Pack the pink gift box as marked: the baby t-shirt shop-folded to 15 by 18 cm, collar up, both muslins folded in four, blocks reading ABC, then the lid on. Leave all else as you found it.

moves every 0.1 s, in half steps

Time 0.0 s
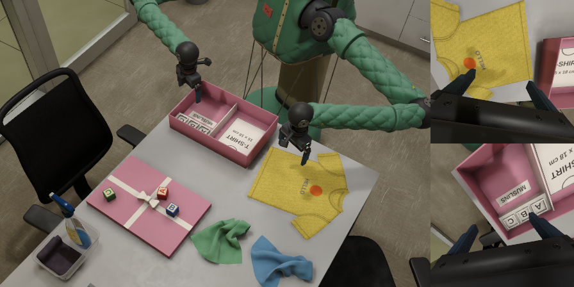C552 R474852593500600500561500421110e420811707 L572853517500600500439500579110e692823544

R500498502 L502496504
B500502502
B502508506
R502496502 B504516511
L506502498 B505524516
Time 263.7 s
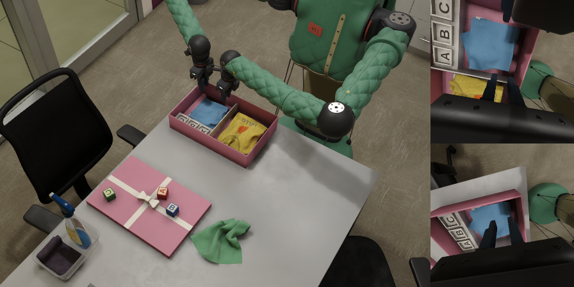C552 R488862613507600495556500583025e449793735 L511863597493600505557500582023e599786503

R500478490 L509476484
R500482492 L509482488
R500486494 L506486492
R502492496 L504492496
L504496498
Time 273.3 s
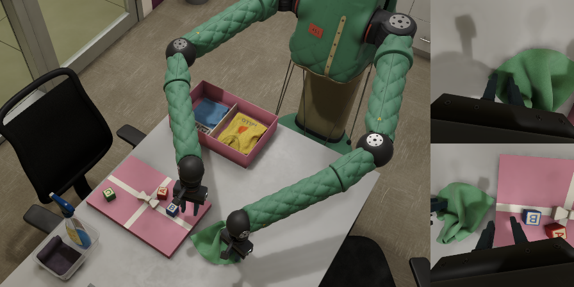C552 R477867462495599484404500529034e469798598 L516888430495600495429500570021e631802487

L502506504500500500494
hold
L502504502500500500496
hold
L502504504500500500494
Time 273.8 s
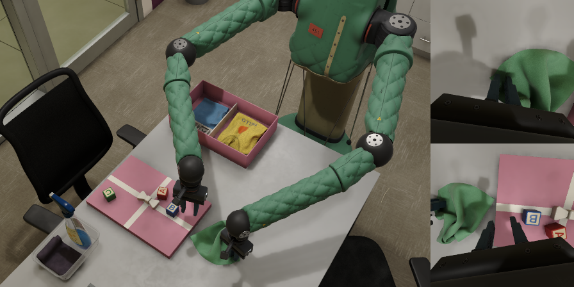C552 R477867462495599484404500529034e469798598 L516888430495600495429500570004e631802487

L502504504500500500494
L504504502500500500495
hold
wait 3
L502506502
hold
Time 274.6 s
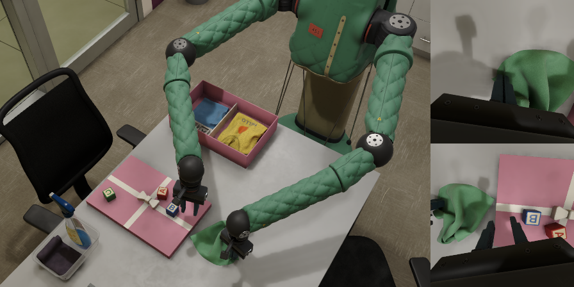C552 R477867462495599484404500529034e469798598 L516888430495600495429500570002e631802487

hold
R502498500 L504504502500500502500
R504498496 L504504502502500504500
R508498492 L504502502504500504500
R509498488 L504498504504500506500
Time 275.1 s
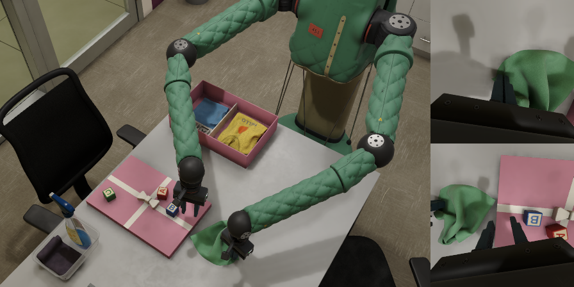C552 R478867461495599484404500529034e470798597 L517888430493600496429498570002e632803487

R511500481 L506496504506500508500
R515502479 L506492502508500510500
R515506475 L506490502511500512500
R517508473 L504490502511500512500
R515510473 L502492502511502512500
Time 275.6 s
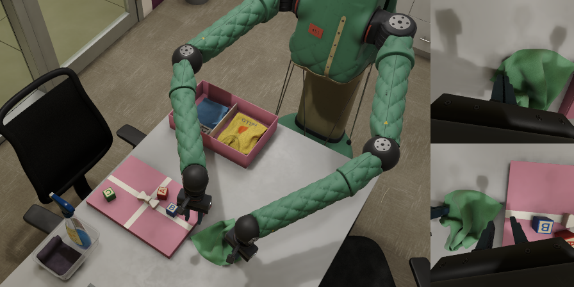C552 R481870454495599484404500529034e476800590 L517887430484599504430486570002e637805486

R515514475 L502494502511502512500
R513518477 L502494502510500510500
R513520479 L502494502508500508500
R509522484 L502494502506500506500
R507526486 L502496502504500506500
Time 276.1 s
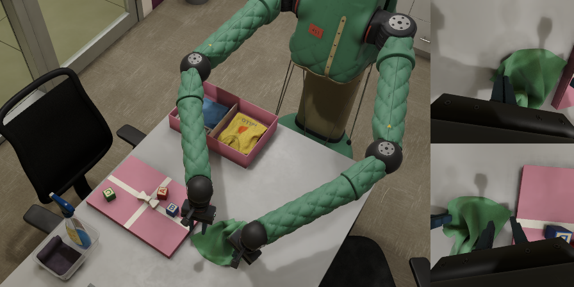C552 R485876447495599484404500529034e484803583 L518886429476596513432474568002e640809486

R504528490
R504528492 L498496504502500502500
R502528496
R500526502
R500522504
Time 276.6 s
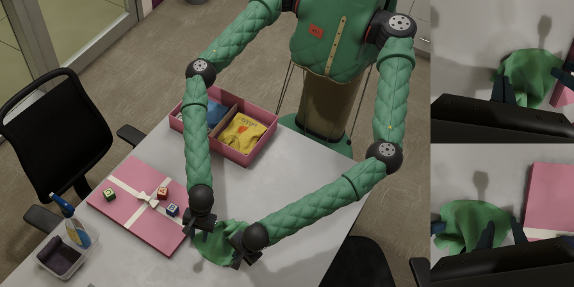C552 R485884445495599484404500529034e488808580 L518887429474596515433471568002e640809486

R500514504
R500508504
R500504504
hold
hold
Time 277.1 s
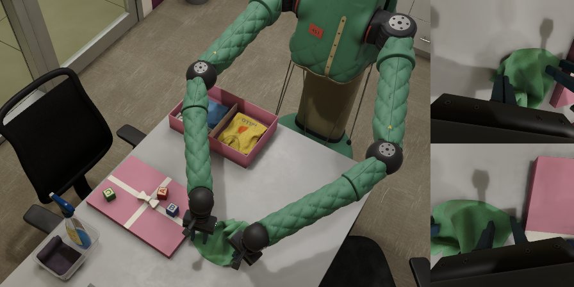C552 R485887445495599484404500529034e489810580 L518886429475596515432472568002e640809486

hold
R500498502
R500500502
R502502502
R500504502
hold
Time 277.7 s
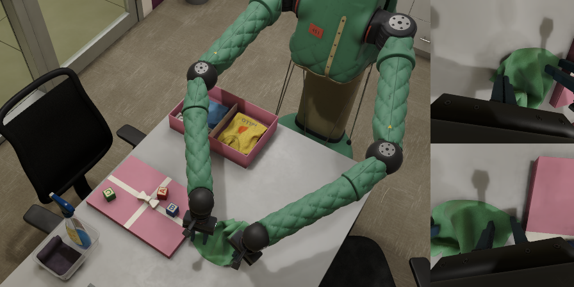C552 R485888444495599484404500529034e489810580 L518886430474596515433472568002e640809486

hold
R500504504498500500495
hold
hold
hold
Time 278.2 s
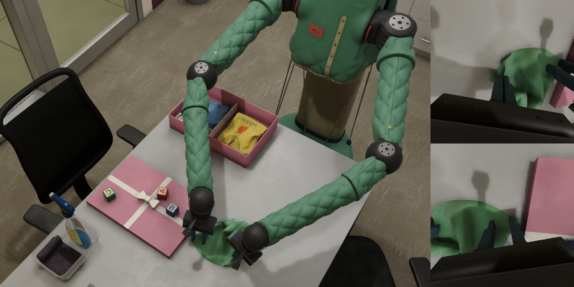C552 R485888445494598483404499529029e489810580 L518887429475596515432472568002e640810486

hold
hold
R502502504500500500495
hold
R502504502
hold
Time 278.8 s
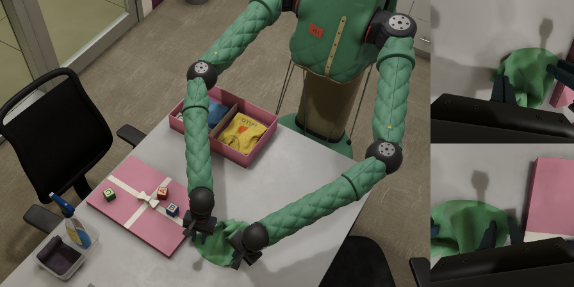C552 R485888444494598483404499529024e489810580 L518887429475596515433472568002e640810486

R502502504500500498496
hold
hold
R502504504
R502504504500500500495
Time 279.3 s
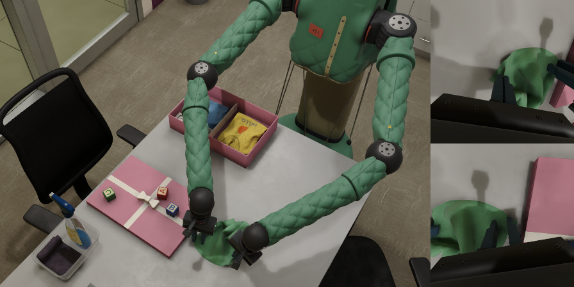C552 R485888444494598484404499529016e489810580 L518886429475596515433472568002e640810486

hold
hold
hold
R500502504498500498496
hold
R500504504
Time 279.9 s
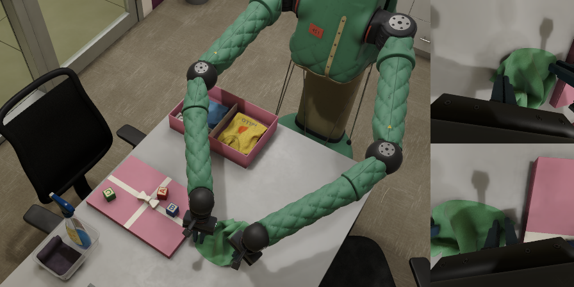C552 R485888444494598483404500529012e489810580 L518887429475596515432472568002e640810486

hold
R502504504500500500494
R502504504500500500494
R502504504500500500495
hold
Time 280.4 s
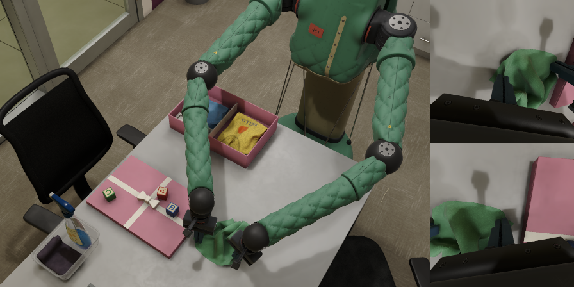C552 R485888444494598483404499529003e489810580 L518886429475596515433472568002e640810486

hold
hold
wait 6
R500500504 L502494502
R500496504500500498500 L502490502
R500488504 L502486504498500500500
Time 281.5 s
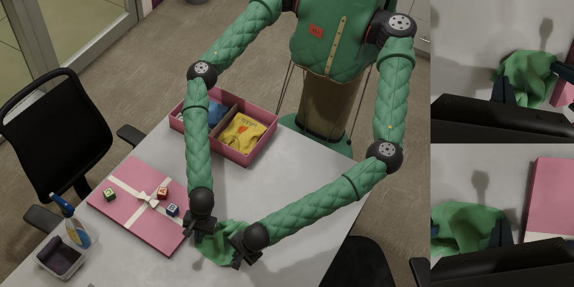C552 R485888444495598483404500529002e489810580 L518886429474596515432472568002e641809486

R502476504 L504480504498500498500
R502462506500498500500 L508470502498502496500e474490507
R502456508 L510462502498504496500
R504450510502494500500 L512452501496508496500
R509448514502490500500 L518450501496512496500
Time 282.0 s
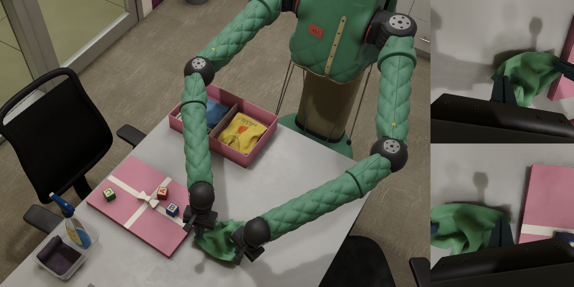C552 R486879445495599484404500526001e487805581 L520878429478597513434475571002e643804484

R511444516502490502500 L520442499494516496500
R513440517502490502500 L520438501494520494500
R517440521502494500500 L520438505494522494500e484474503
R517440525502498500500 L520438505494524496500e490474502
R521442527502500500500 L520442505494526496500e486478503
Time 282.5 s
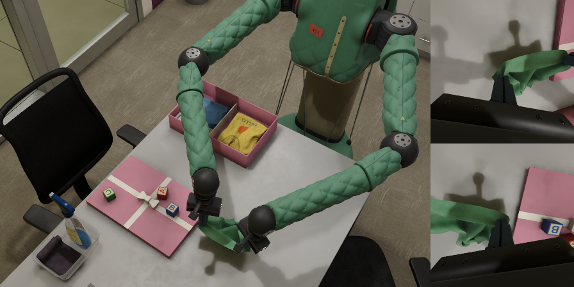C552 R490864450495599485402498520001e481797585 L526863429483598511448482584002e648794482

R525448531504500500500 L518446507494526496500
R526446533504502498500 L518446509494528496500
R528450535504502498500 L518450509494528496500
R530452537504502498500 L516452509494528496500
R530454539504502498500 L515454513494530496500
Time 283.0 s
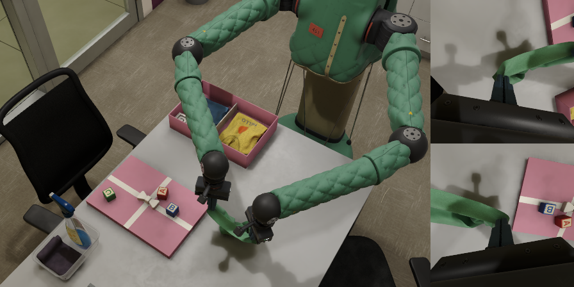C552 R498850458496599488402498521001e476789590 L531850431489599509471488595002e652787482

R532456539504504498500 L515454515494530496500
R532458541504504500500 L513456517494530496500
R534458540504506500500 L513460517494530496500e484486503
R536460542504508498500 L511460520496530496500e486484505
R536464540504510496500 L509462520496528498500
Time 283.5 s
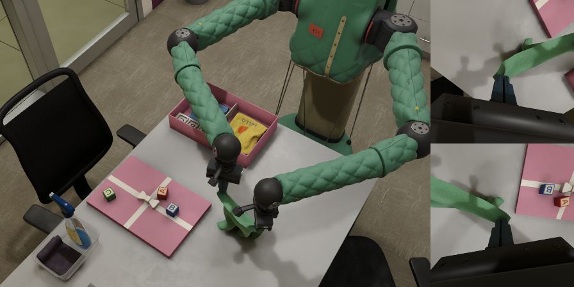C552 R507840468496600491403499526001e471784595 L534839435494600506499494600002e655780481

R536464542504514498500 L509464522496528498500
R538466544504516498500 L509466524496530498500
R538468544504516498500 L507466526498530498500
R538470544504518498500 L507468526498530498500
R540472544504520498500 L509472526496528496500
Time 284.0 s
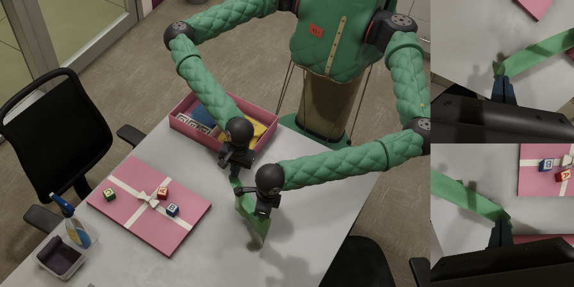C552 R517831479497600494408499540001e468780599 L536830441496600505527497596002e659777481

R542472546504520496500 L509474530496530498500e488492501
R540476546504520496500 L507476530498530498500e490492502
R542478548502522498500 L508478532498530498500
R544482548502522498500 L508482534498530498500
R544482548504522498500 L508482536498530500500
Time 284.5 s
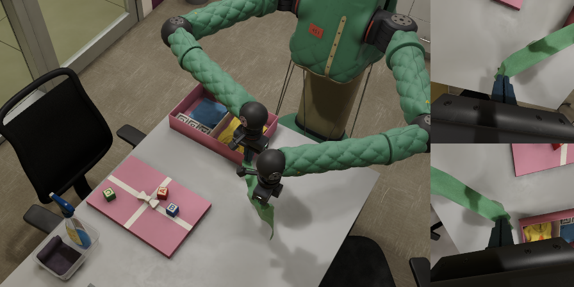C552 R529826491499600496418501557001e466777603 L539825449499600503553498585002e662773481

R544486546504522498500e502494498 L506484538498528500500
R544486546504524498500 L504486542498528500500
R544486548504524498500 L502486544498528500500
R544488548502526498500 L500486548496528500500
R544488548502528498500 L498486552496530500500
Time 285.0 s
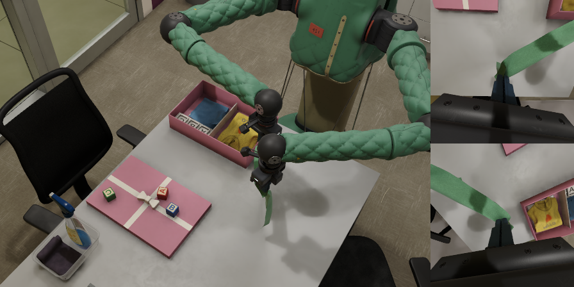C552 R541823503499600498433501575001e465774604 L540822460499600501574500568002e665772481

R544490550502528498500 L497490554498532500500e486500501
R544492550502530498500 L497492556498532500500e484500501
R540494550502530498500 L495494558498532500500e484504501
R534496550502530498500 L493498560500532500500e482506501
R530500545502530500500 L489500559500530500500e478508501
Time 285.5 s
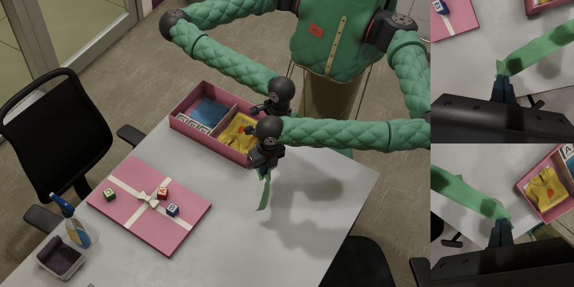C552 R553821516500600499457501590001e464772606 L539821474500600500591501542002e666770481

R526504541502528500500 L487504557500528500500
R522504535502522500500 L486506551500524500500
R515504527500518500500 L486504545500520500500
R513504521500516498500 L490504535500514500500
R511502518500512498500 L491504526500512500500
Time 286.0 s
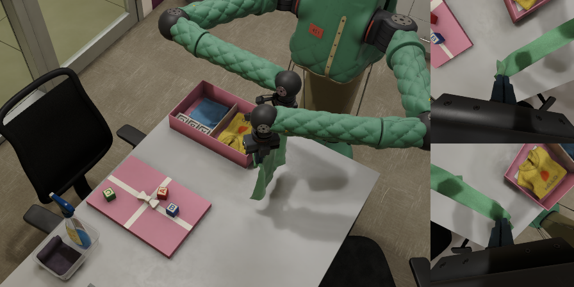C552 R558823524500600499477501597001e464772607 L536823486500600500597500523002e663771482

R507500512502508500500 L493502518500508500500
R504498510502504500500 L497500512500504500500
R502498506500502500500 L498498508
hold
hold
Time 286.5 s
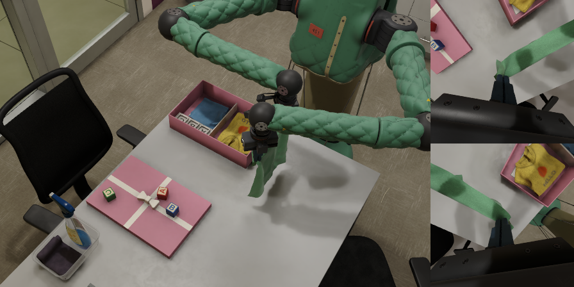C552 R559824525500600500481500598001e464772607 L535823489500600500598500519002e662772482

hold
hold
hold
hold
hold
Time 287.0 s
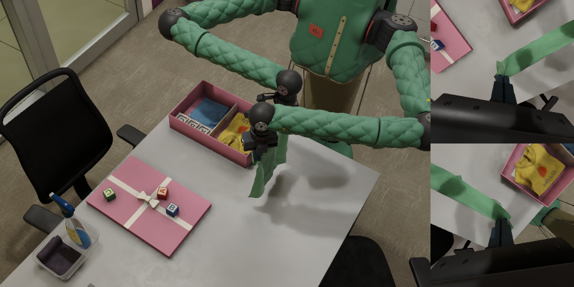C552 R559824525500600500481500598001e464772607 L535823489500600500598500519002e662772482

hold
hold
R500500504 L500500502
R500504504 L500504502
R502510502 L498510500
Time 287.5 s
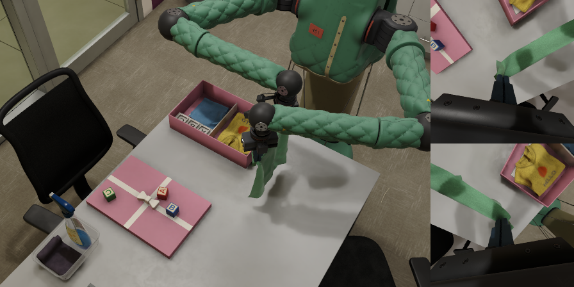C552 R559824525500600500481500598001e464772607 L535824489500600500598500519002e662772482

R502514502 L498514500
R504522500 L500522498
R508528498 L502528498
R514530495e507522484 L508532496e498518498
R518530493e513516479 L514532491
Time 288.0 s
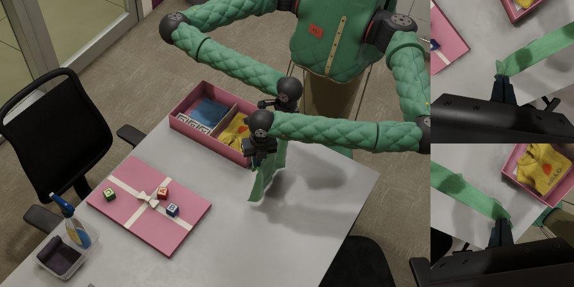C552 R560831524500600500481500598001e465775605 L536831488500600500598500519002e662775481

R522528491e517520475 L520528489
R524528489 L523528487
R523526487 L523524485
R525526487 L523524485
R527526487 L525524485
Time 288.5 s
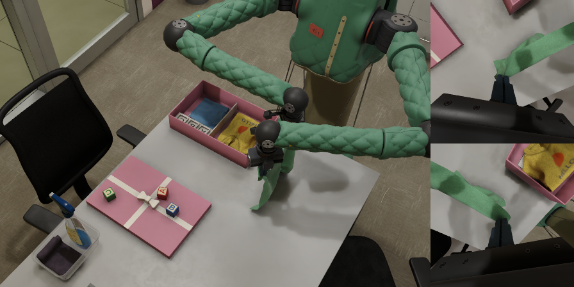C552 R566840520500600500481500598001e469779599 L542840484500600500598500519002e668780480

R527524487 L525524483
R527522487 L525522483
R525522487 L525522485
R525524487 L525522485e516512499
R527524487 L523524485
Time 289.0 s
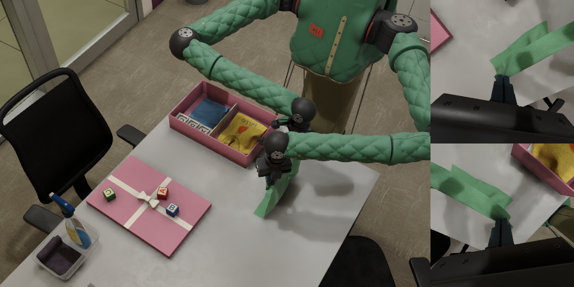C552 R573847515500600500481500598001e474783592 L549847479500600500598500519002e675783480

R527524487 L523522485
R527526487 L525526483
R525524487 L525522483
R525524487 L523522485
R527524487 L525524485
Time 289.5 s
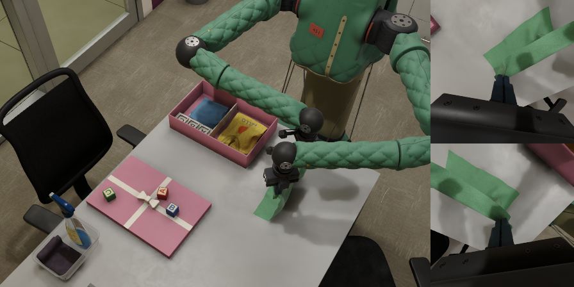C552 R580854510500600500481500598001e480787586 L556854474500600500598500519002e682787480

R527524487 L525524485
R527524485 L523522483
R527524485 L523522483
R527524487 L525524483
R525524489 L523522485e512514501
